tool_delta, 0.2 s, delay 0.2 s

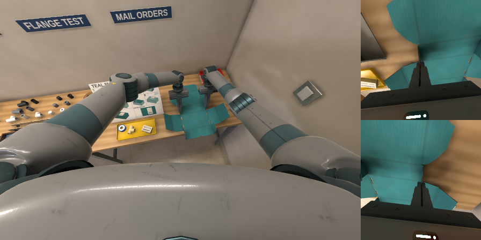R 202 778 526, 6 95 -31, 98 0 20, 2. L -3 779 483, 7 95 -31, 98 -1 20, 2. Base. Head 1 63. Camera 831, 0 89 45, 100 0 0

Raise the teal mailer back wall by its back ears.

R487501503500523501498 L489500502501524501499 B500500500
